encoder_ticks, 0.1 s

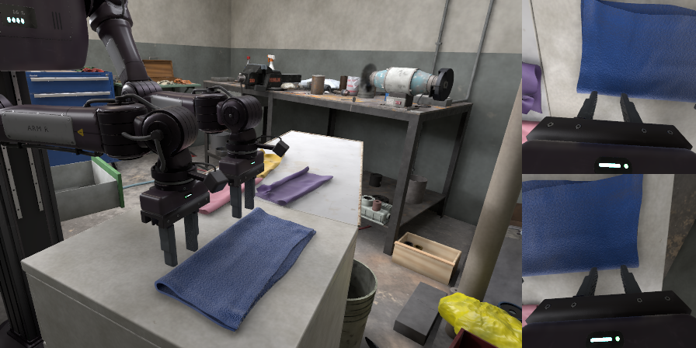R joints 29 -7 -14 66 -1 -93 17, 593 -90 843, 5 0 -100, -3 -100 0, 42. L joints 29 -6 -13 66 11 -93 3, 598 110 843, 5 0 -100, -2 -100 0, 42. Torso joints 791. Base. Camera 920 -455 1160, -42 84 -34, 89 46 4
2376,1970,1894,2798,2040,994,2244,42,2380,1976,1898,2794,2171,995,2077,42,791,0,0,2048

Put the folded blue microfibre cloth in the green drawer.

2394,1966,1900,2740,2039,1017,2241,42,2398,1969,1910,2736,2166,1020,2075,42,791,0,0,2048
